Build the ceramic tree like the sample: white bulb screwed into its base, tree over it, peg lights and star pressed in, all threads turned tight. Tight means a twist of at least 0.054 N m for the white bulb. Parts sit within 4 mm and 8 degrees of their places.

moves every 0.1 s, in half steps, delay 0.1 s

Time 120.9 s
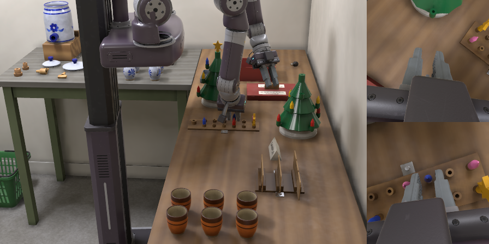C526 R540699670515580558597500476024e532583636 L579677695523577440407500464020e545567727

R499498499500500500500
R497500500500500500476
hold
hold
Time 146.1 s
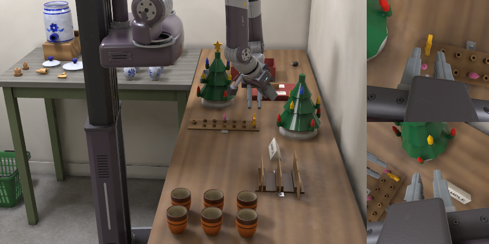C526 R566661629551577539560500420020e524548609 L558687663494576436400500509024e546576704

hold
hold
hold
L497516486
L494532472
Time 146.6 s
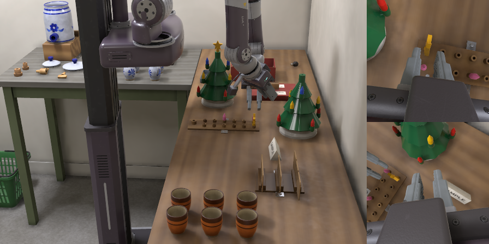C526 R566661629551577539560500420020e524548609 L558688662494576436400500509024e546578703

L493536470
L496528479
L497516489
hold
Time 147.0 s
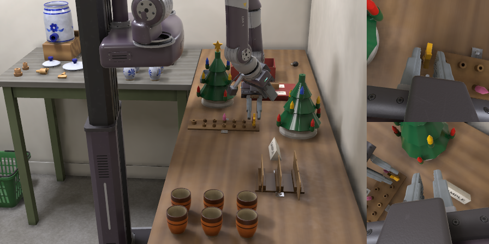C526 R566661629551577539560500420020e524548609 L558694657494576436400499509024e545584699

hold
hold
hold
L499498501499500499476
hold
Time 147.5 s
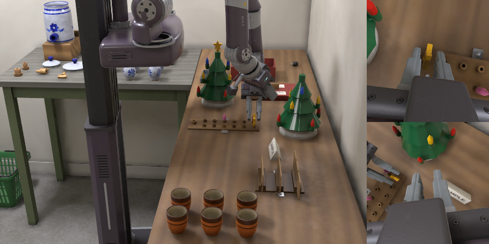C526 R566661629551577539560500420020e524548609 L557694657494576436400500509015e545584699

hold
hold
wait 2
L499476501
L503452500
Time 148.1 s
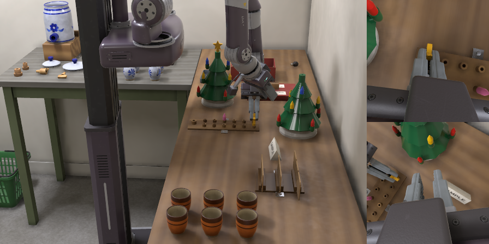C526 R566661629551577539560500420020e524549609 L558693657495576435400500509007e545582699

L517428497
L530412496500502500500
L540402494500504500500
L547402493
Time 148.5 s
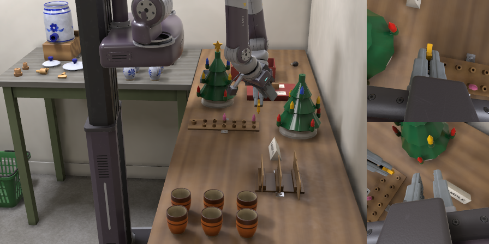C526 R566661629551576539560500420020e524549609 L563676656495576436400501509007e544567699

L552402490
L555404490499504501500
L558406490
L561412490
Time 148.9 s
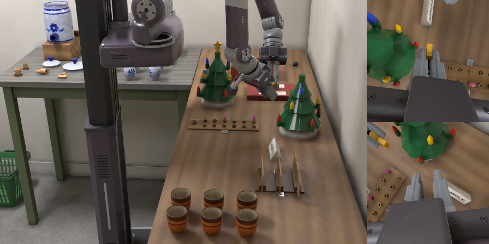C526 R566661629551576539560500420020e524549609 L575656654493576436401500511007e542554700

L566416490500502500500
L571424488
L566440490499502499500
L561460490497502500500
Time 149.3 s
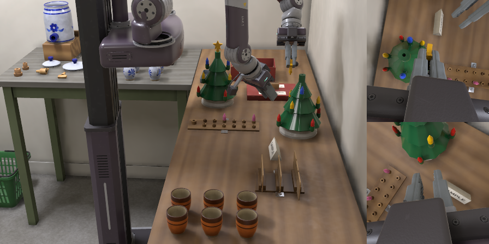C526 R566661629551577539560500420020e524548609 L589640652492577436401500513007e543552701

L542486494
L523506497499500499500
L507510499
hold
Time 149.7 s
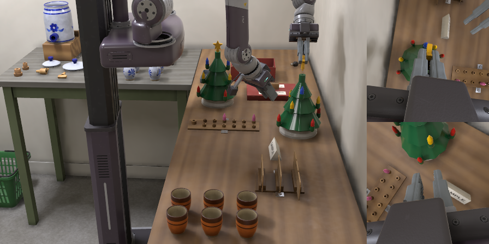C526 R566661629551577539560500420020e524548609 L596640651491576436401500514007e545558701

hold
hold
L497506503
L499516504
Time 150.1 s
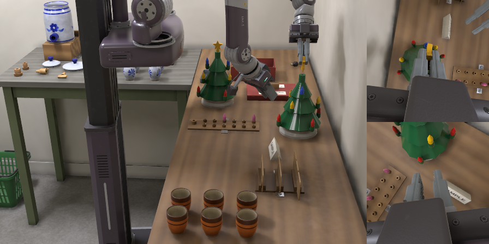C526 R566661629551576539560500420020e524548609 L596640651491576436401500514007e545558701

L499516504
L497510503
L496504501
L496502501
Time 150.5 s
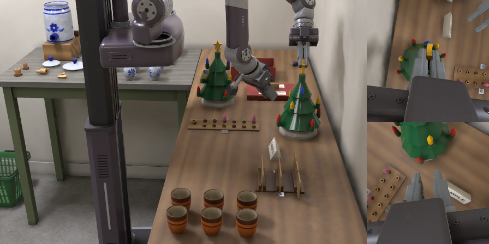C526 R566661629551577539560500420020e524548609 L596643651491576435401500513007e546560701

hold
hold
L497502500
L497506500
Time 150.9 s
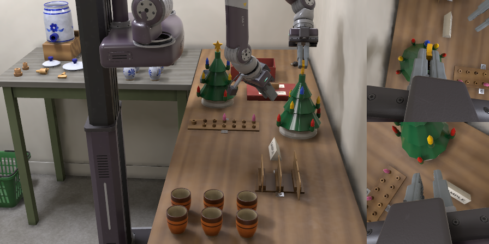C526 R566661629551577539560500420020e524548609 L596644651491576436401500514007e546560701

L497508500
L497506500
L497508500
L497512497
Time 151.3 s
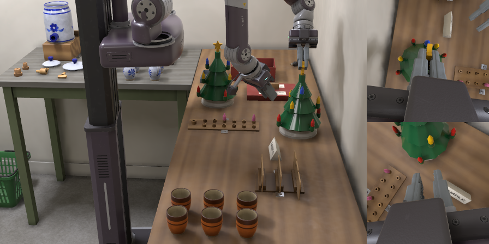C526 R566661629551576539560500420020e524548609 L596645651492576435401501513007e546561701

hold
L497510497
L497504500
L497500500
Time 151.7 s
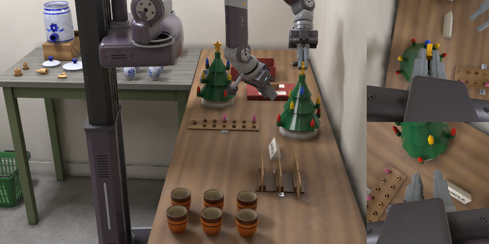C526 R566661629551576539560500420020e525549609 L596645651492576435401500513007e547561701

L497498500
hold
hold
L497498500500500500512
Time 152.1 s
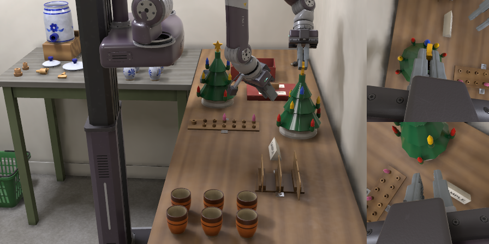C526 R566661629551577539560500420020e524548609 L596645651491576436401500513007e546561700

hold
hold
L497498503
L499488510
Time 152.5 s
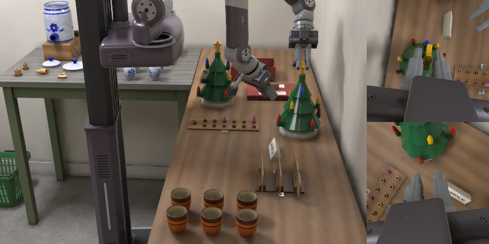C526 R566661629551577539560500420020e524548609 L596645651491576436401500513019e546561700

L502470521
L497454537500498500500
L492444554500494500500
L476450569500488500540
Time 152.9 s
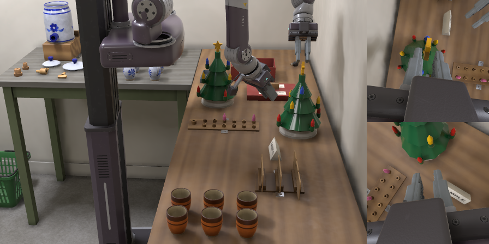C526 R566661629551576539560500420020e524548609 L596637658493576436401500511019e544553705

L455468579500482500500
L437486584500476500500
L427500585501474501500
L424510582501474501500
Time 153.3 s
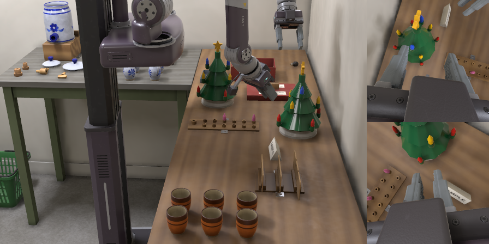C526 R566661629551576539560500420020e524548609 L584633675504576435400501495059e536538714

L423518578501476501500
L425522572501476501500
L431522567501474501500
L441520554501476501500
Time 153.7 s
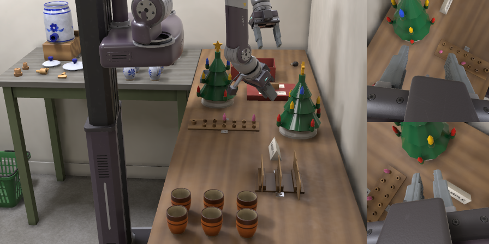C526 R566661629551576539560500420020e524549609 L570637690516576437403501476059e529532723

L456516538501480501500
L475510523501486501500
L489504509
hold
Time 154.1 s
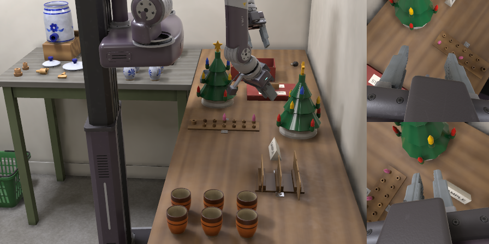C526 R566661629551577539560500420020e524549609 L564639695522576439406500466059e526532727

hold
L497498500
hold
hold
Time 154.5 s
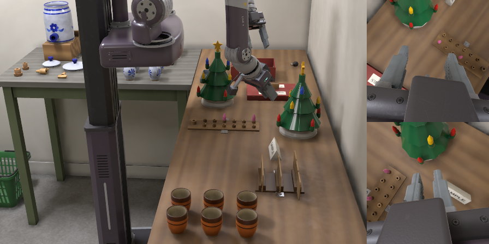C526 R566661629551577539560500420020e524549609 L564639695522576439406500466059e526531726

hold
hold
hold
hold
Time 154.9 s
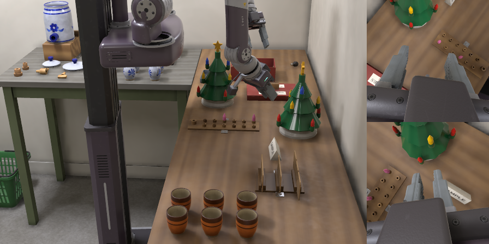C526 R566661629551577539560500420020e524549609 L564639695522577439406500466059e526531726

hold
hold
hold
hold
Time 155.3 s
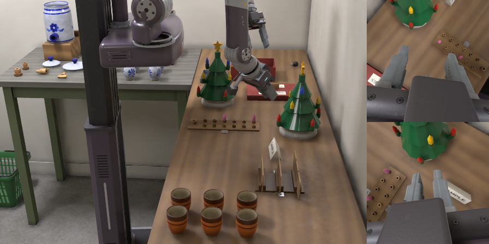C526 R566661629551577539560500420020e524549609 L564639695522577439406500466059e526531726

done
